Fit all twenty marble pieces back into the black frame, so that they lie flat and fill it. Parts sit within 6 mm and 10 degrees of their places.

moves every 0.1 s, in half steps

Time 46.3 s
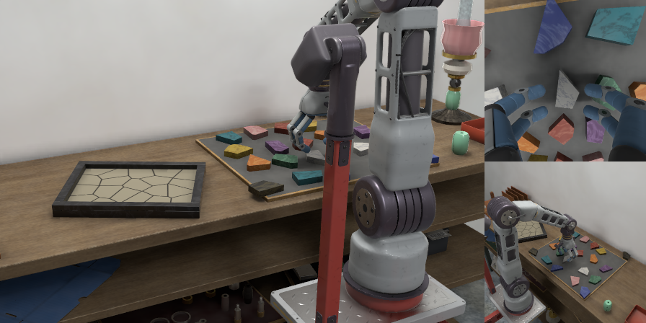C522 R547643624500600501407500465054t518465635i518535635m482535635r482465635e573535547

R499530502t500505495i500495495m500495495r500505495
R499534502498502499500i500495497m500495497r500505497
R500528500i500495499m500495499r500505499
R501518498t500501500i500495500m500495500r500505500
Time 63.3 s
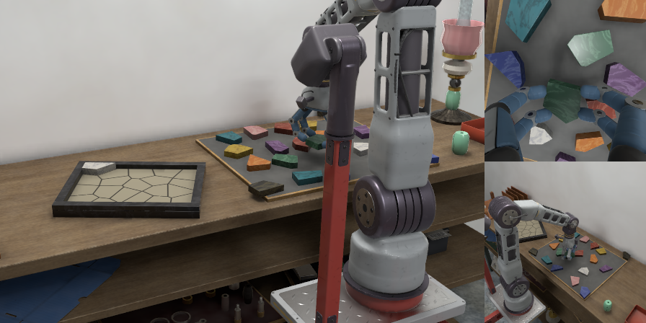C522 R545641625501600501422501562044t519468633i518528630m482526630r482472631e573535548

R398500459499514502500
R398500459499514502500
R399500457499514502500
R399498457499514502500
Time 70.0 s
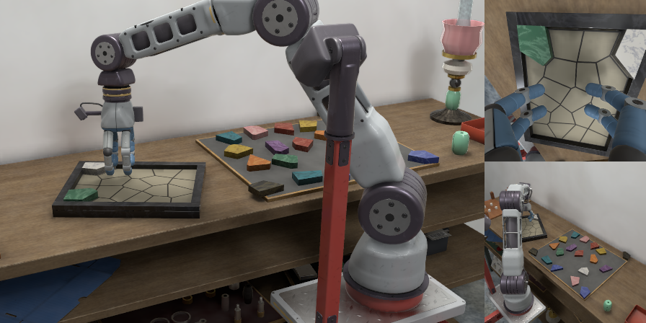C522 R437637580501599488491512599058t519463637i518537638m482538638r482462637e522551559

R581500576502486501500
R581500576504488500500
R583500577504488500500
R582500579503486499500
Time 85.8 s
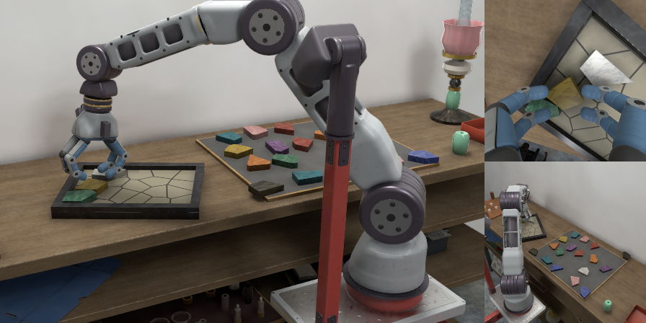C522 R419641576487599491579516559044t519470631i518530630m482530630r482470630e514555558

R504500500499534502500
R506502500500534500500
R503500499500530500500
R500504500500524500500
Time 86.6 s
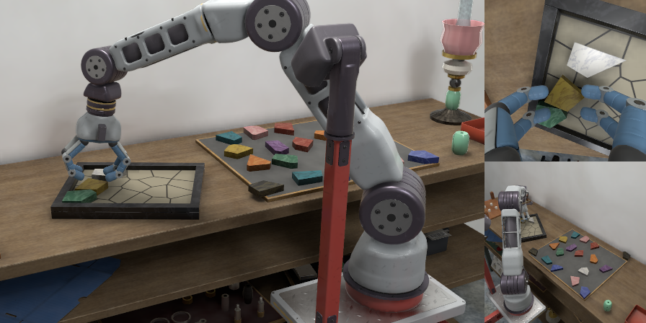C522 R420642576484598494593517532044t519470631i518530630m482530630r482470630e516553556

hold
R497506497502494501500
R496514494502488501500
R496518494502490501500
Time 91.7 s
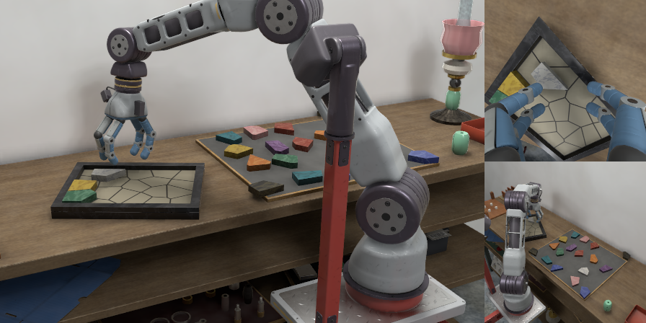C522 R436637598491599491566513574067t519459643i518541644m482542643r482459643e522552565

R577500581503484497500
R576500583504482495500
R575500582504482495500
R575500580506482496500
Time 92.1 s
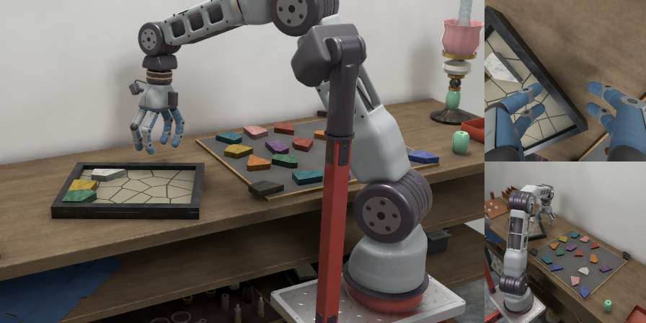C522 R451637614494600492557510582067t519459644i518541644m482542643r482458643e530549570

R577498581505482498500
R577500581505482498500
R575502580506484496500
R575500580506484496500
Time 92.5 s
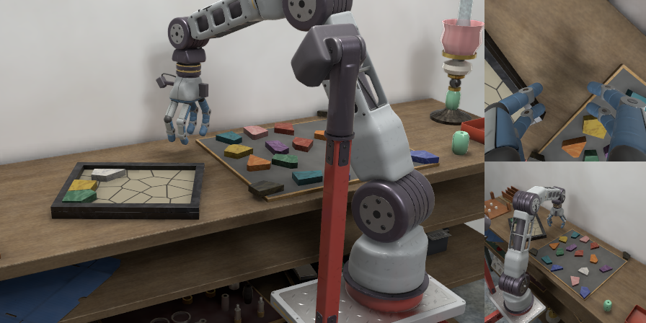C522 R469637633497600496545505589067t519459644i518541644m482542643r482458643e536548575

R576500583505482498500
R577502581505482498500
R574506579505484498500
R565512569505486498500
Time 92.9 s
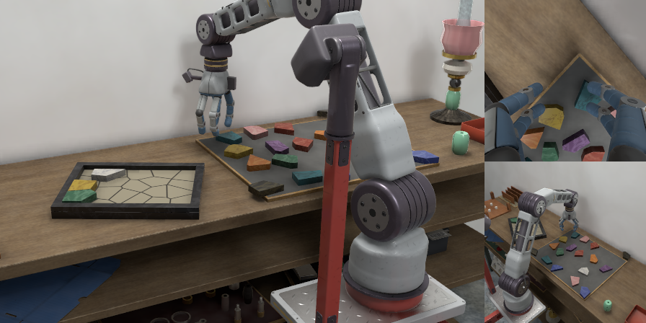C522 R486638650499600499533502594067t519459644i518541644m482542643r482459643e542548581

R551518555505488498500
R532522532503490497500
R517520516
R506512507
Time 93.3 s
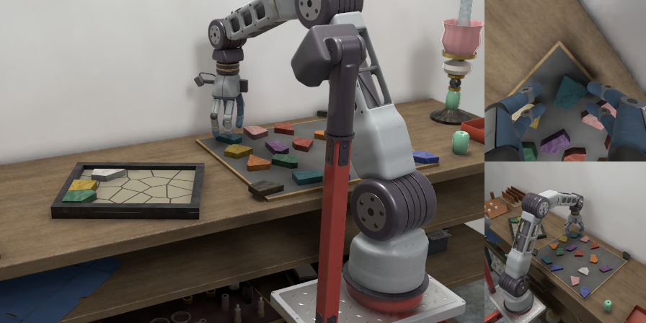C522 R492642657500600500527500596067t519459644i518541644m482542643r482458643e543549585

R501504503502500501500
hold
hold
R499516497500498500500t500502498i500499498m500498498r500502498
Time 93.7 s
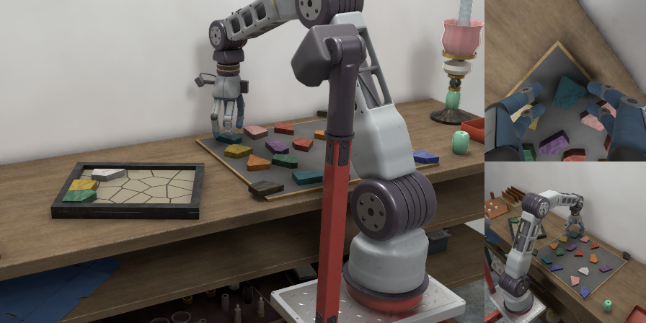C522 R492642657500600501527499596066t519459643i518541644m482542643r482459643e543549585

R499530497t500505493i500495493m500495493r500505493
R501534498
R500528500t500503494i500496493m500496493r500504493
R500518500t500502497i500496493m500496493r500504493
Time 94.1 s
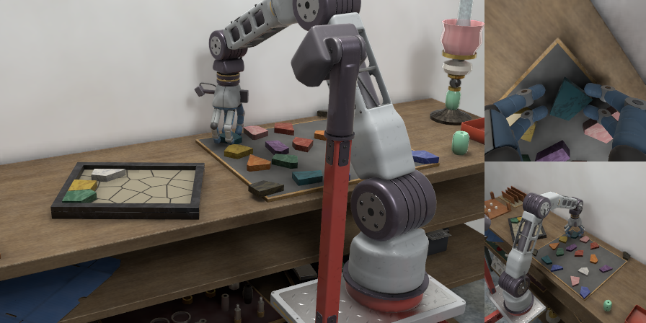C522 R492649657500600501526499596054t519464636i518535635m482535635r482465635e542550586

R500508500i500496494m500495494r500505494
Rt500501498i500496497m500495497r500505497
Rt500502496i500495499m500495499r500505499
Rt500504497m500501500r500499500
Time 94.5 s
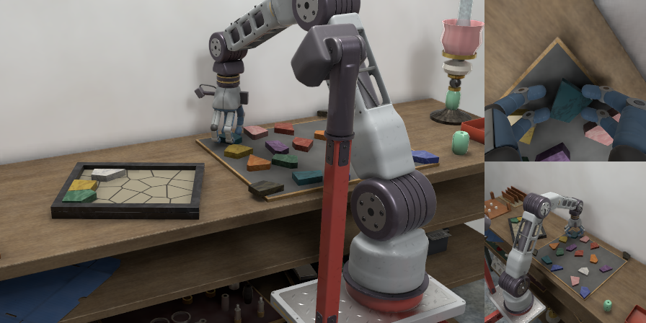C522 R492649657500600501526499596047t519467632i518530631m482530631r482469631e542551587

Rt500504498i500501500m500501500r500499500
Rt500504499
hold
Rt500504500
Rt500505500
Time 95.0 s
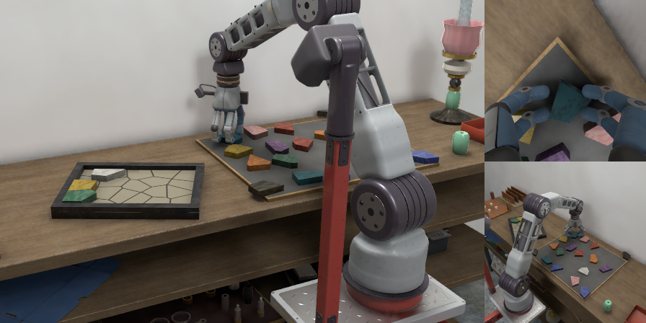C522 R492649657500600501526499596043t519472631i518531631m482531631r482468631e542551587

hold
Rt500503500
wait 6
Rt500501500
Rt500497500i500499500m500498500r500502500
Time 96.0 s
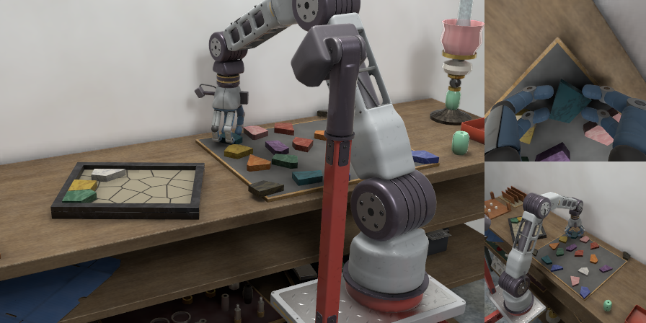C522 R492649657500600501526499596038t519477631i518531631m482531631r482468631e542551587

Rt500500499i500494498m500493498r500507498
Rt500499500i500498500m500497500r500503500
Rt500502500i500496500m500501500r500499500
Ri500495500m500501500r500499500
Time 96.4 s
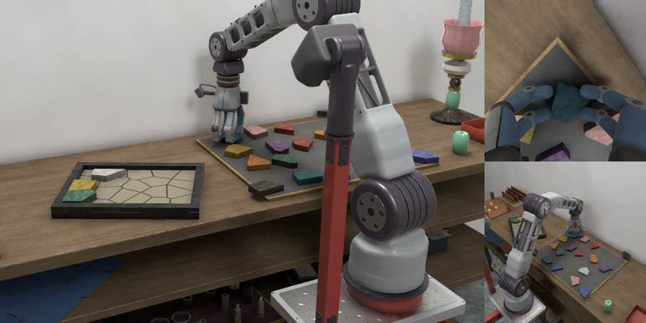C522 R492649657500600501526499596035t519477630i518528631m482530631r482470631e542551587

Ri500495500
Ri500495500
Rt500501500i500495500
Ri500495500
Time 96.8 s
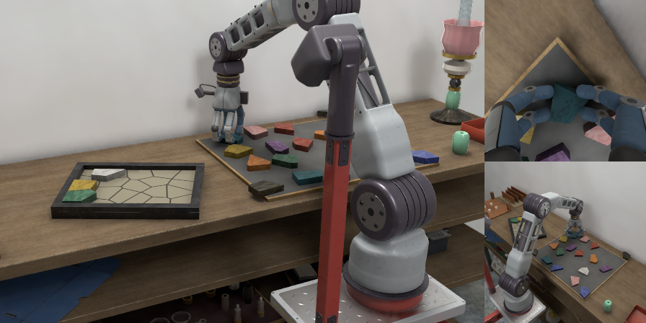C522 R492649657500600501526499596029t519478631i518523631m482530631r482469631e542551587

Ri500495500
Rt500497500i500495500
R500498500i500494499
R500494500i500494499
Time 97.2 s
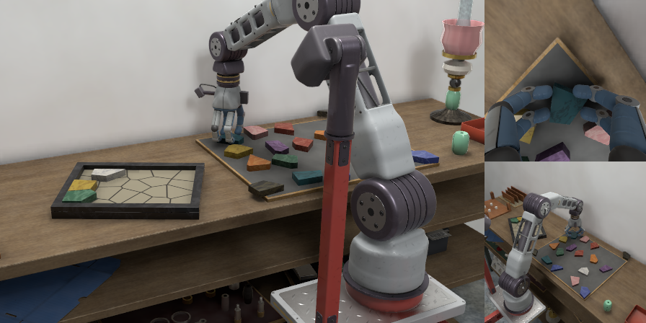C522 R492649657500600501526499596026t519475631i518517631m482530631r482469631e542551586

R500486500500498500500i500494499
R499476497500494500500t500499500i500495500
R497472492500488500500i500495500
R492474482500480500500i500495500
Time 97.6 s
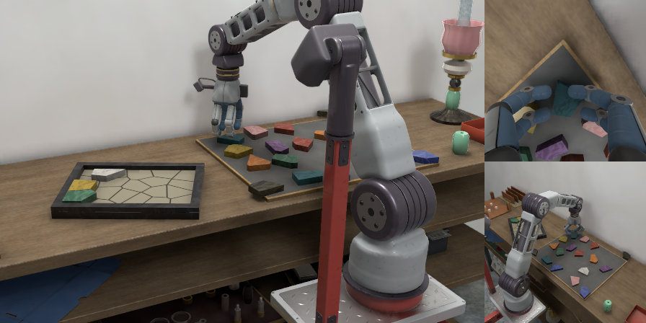C522 R492645656500600501522499598022t519474631i518512631m482530631r482469631e543549585

R486480471500470500500i500495500
R483484463500466500500i500495500
R480488459500464500500i500495500
R481490458501462503500t500505498i500496497m500494498r500506498
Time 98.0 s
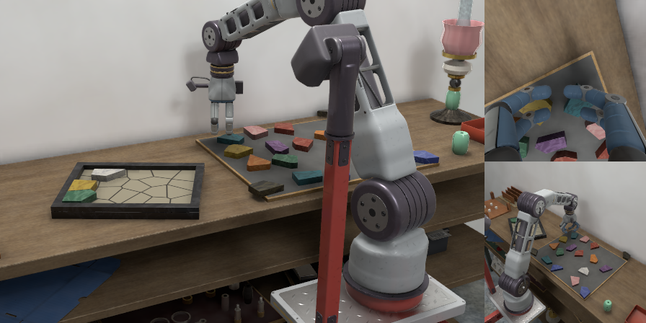C522 R488641648499600501494499600015t519474630i518505630m482530630r482470630e543547580

R481494458501462503500t500502500i500499500m500499500r500501500
R481498458499464502500t500505501i500499501m500496501r500503501
R479500457500464500500t500504501m500496501r500504501
R481500458500462500500t500505500
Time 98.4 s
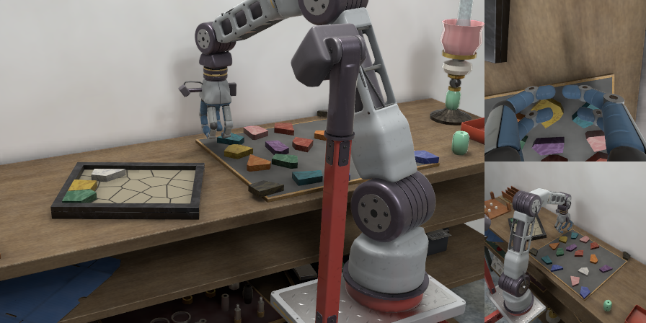C522 R483640638498600502467498594008t519480631i518504631m482524631r482475631e544545575

R481498458499462502500t500504500m500495500r500505500
R481500458499464502500t500504500m500495500r500505500
R481500458499464502500t500504500m500495500r500505500
R481500458499464502500t500504500m500495500r500505500
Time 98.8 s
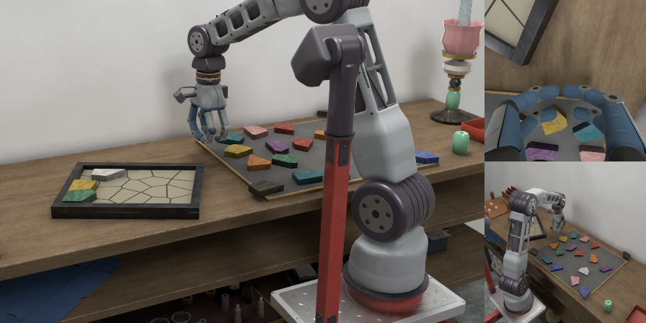C522 R479640629497600501442498582002t519485631i518504631m482519631r482480631e544543570

R481498458499462502500t500504500m500495500r500505500
R481500458499462502500t500504500m500495500r500505500
R481500456499464502500t500504500m500495500r500505500
R479500455499464502500t500504500m500495500r500505500
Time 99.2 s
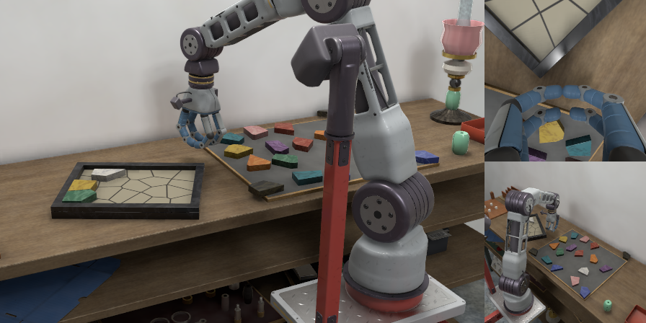C522 R475640620496600500422497562000t519490631i518504631m482513631r482486631e544542566

R479498457499462502500t500504500m500495500r500505500
R480500459499462502500t500504500m500495500r500505500
R481500458499464502500t500505499m500495500r500505500
R481500458499464502500i500499499m500495500r500505500
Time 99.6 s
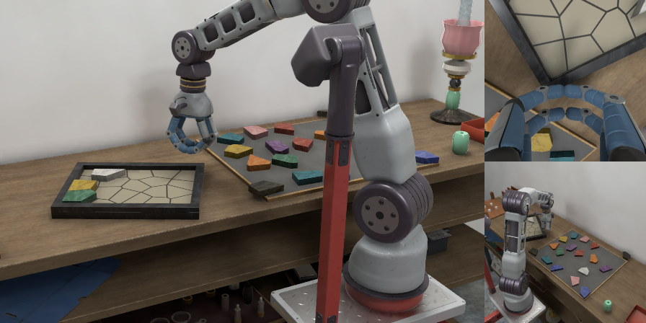C522 R470640610495600498408496538000t519493632i518506632m482507631r482492631e544542563

R481500458499464502500t500502498i500497498m500498499r500502499
R481500458499464502500t500503498i500494497m500497498r500503498
R479500457497462501500
R481502458497462501500i500495497
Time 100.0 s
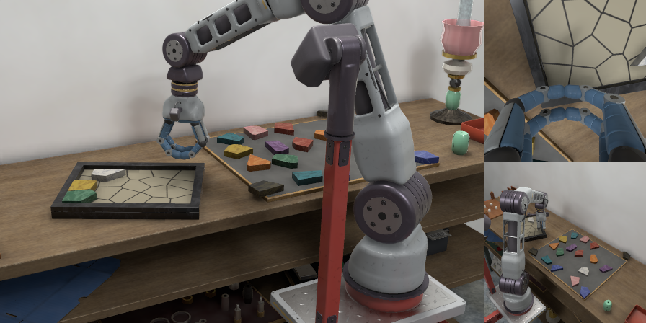C522 R466640601495600496401496511000t519493631i518505632m482506630r482493630e543541560

R481504458500464500500i500496497
R481504458500464500500t500502498
R482508460497466501500
R485510468497470501500
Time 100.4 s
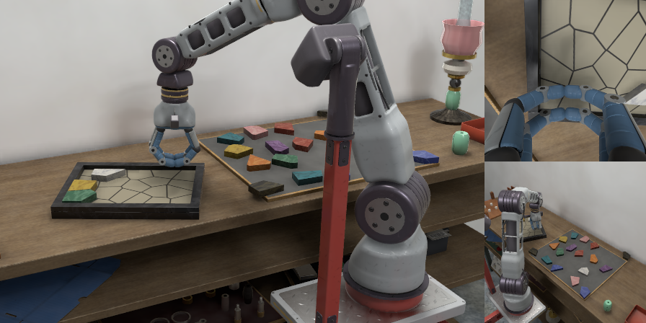C522 R462642592496600494401496485000t519493631i518505631m482506630r482493630e541542558

R489510478499478502500i500497498
R494510487499486502500
R498506495500492500500
hold
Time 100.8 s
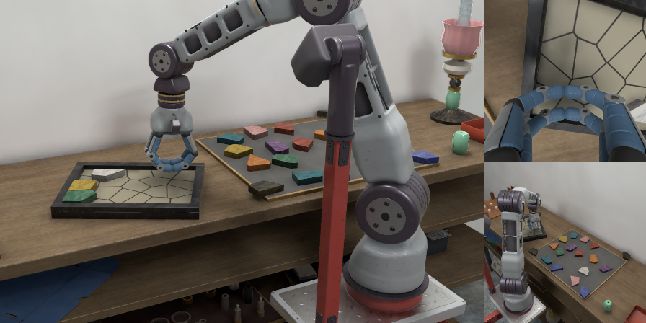C522 R461643590497600494403495475000t519493631i518506631m482506630r482493630e539542558

R500500500t500501499
Ri500497498
hold
R503504503496500500500
R508508507487500499500t500502498
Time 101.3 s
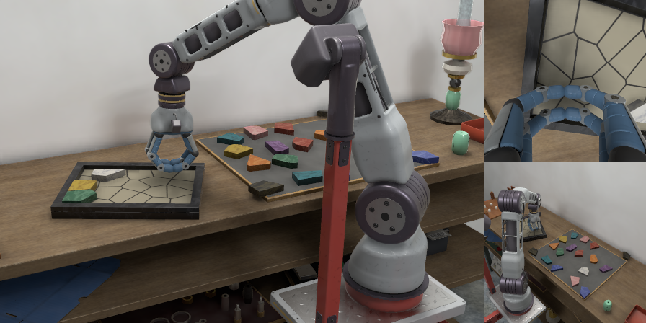C522 R461644590497600493403495476000t519493631i518505631m482506630r482493630e539542558

R508512507486500498500
R504516506i500498498
R503520503496500500500t500501499
R502520501
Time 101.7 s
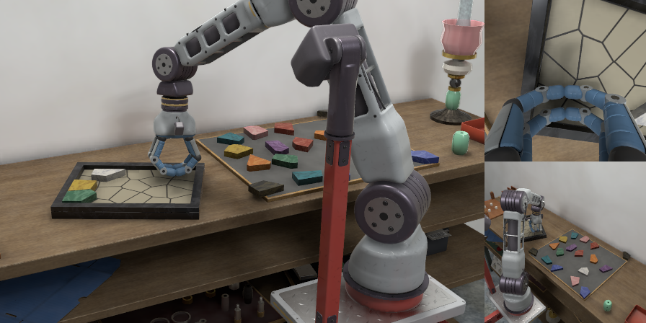C522 R462647591497599486403494476000t519493630i518506630m482506630r482493630e537543561

R500520500
R500516500
R500510500
hold
hold
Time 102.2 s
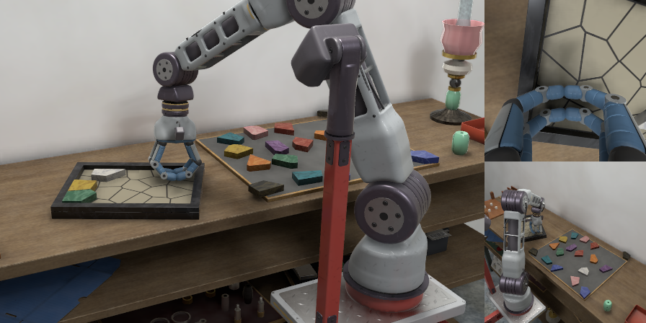C522 R463650591497599486403494476000t519493630i518506630m482506630r482493629e537544561

R498492499t500499499i500500499m500500499r500500501
R498476499t500489501i500511501m500510501r500490502
R497458501500504500500t500480502i500523501m500520501r500481501
R493450501502510501500t500479502i500524501m500522501r500479500
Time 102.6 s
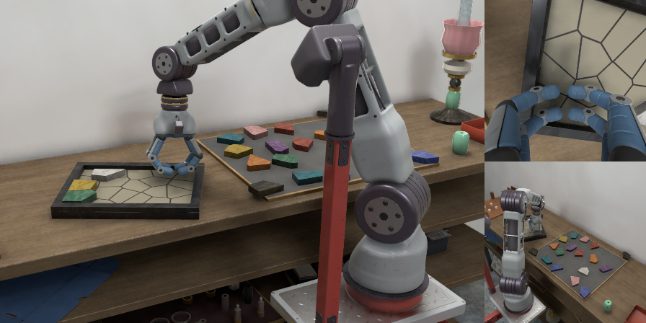C522 R462645591497599486403494477018t519482631i518516631m482515631r482485631e538543561

R477456499503522503500i500516500m500515500
R460470499503532503500
R452484500503536503500
R450490501505538504500
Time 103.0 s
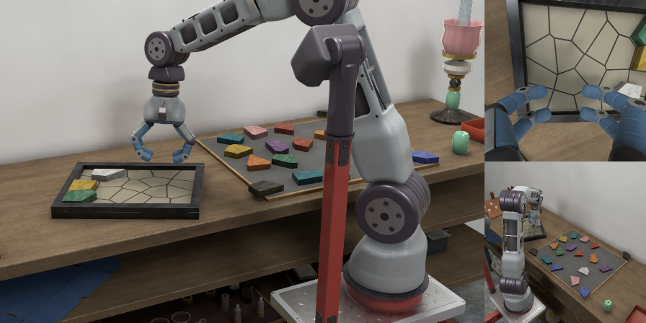C522 R455638591492599489400492498047t519468632i518531631m482530631r482470631e538543559

R448494500505538504500t500501499i500499500
R446496500507538505500
R448500500507538505500t500502499
R446500500507538505500
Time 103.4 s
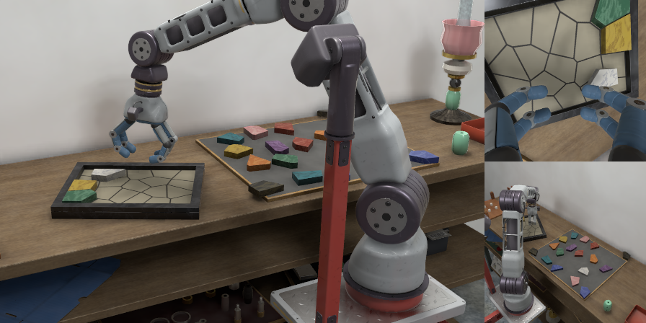C522 R445637592487599496403488522046t519469631i518531631m482530631r482470631e533545559

R448504500506536502500
R448506500506536502500
R448508500507538503500
R449512499508538501500
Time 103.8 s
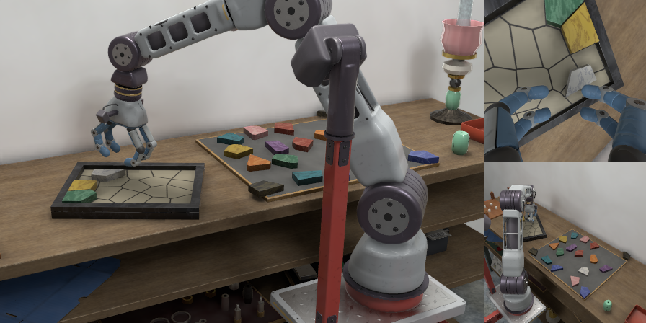C522 R432638592485599505415484550044t519470631i518530631m482530631r482470631e525549559

R457516500506532500500
R468518500504526500500
R480514501504520502500
R492512499502512501500
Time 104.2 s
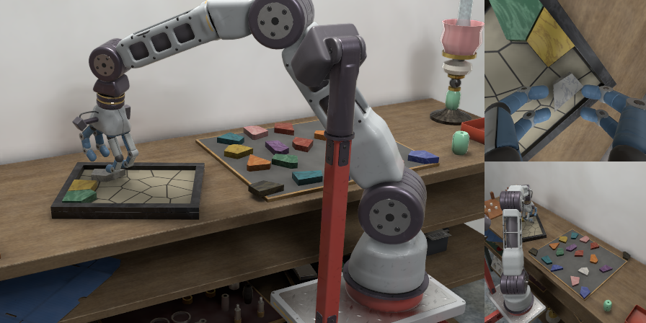C522 R425641592487598511426483565044t519470631i518530631m482530631r482470631e518553559

R498506499
hold
hold
R500508500502500501500
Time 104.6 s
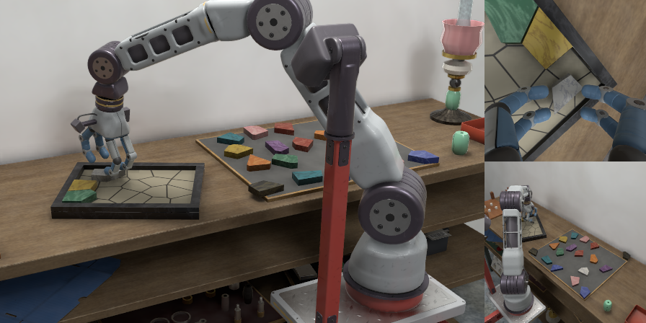C522 R424642592487598512428482567044t519470631i518530631m482530631r482470631e517553558

R497516501
R497518501
R499516502
R495512507
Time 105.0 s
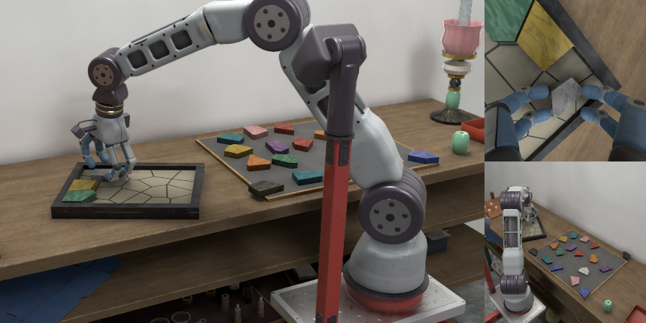C522 R424646593487598513429481567044t519470631i518530631m482530631r482470631e516554559

R487506512
R479502520
R478500523
R478500523500498500500
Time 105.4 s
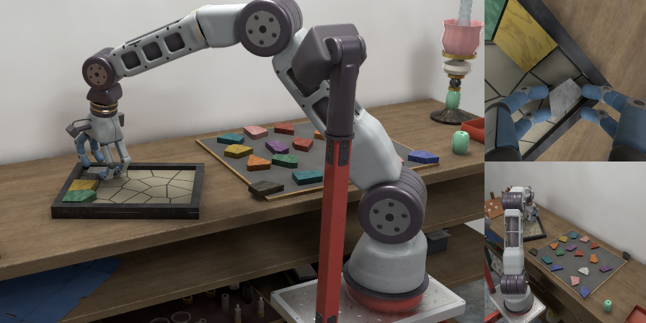C522 R419646597487598513428481567044t519470631i518530631m482530631r482470631e513557561

R478500521
R482502518
R486502514
R492498510
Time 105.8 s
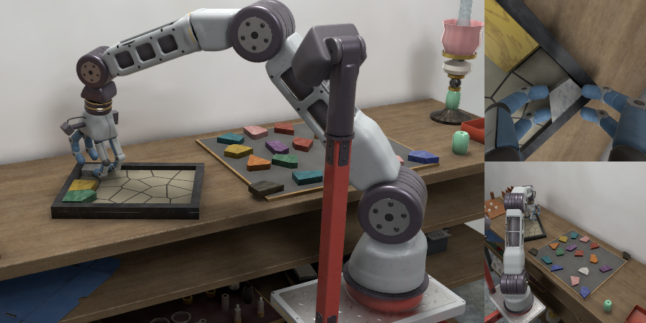C522 R416646600487598513428481567044t519470631i518530631m482530631r482470631e509560563

R496500505
R497500501
hold
hold
hold
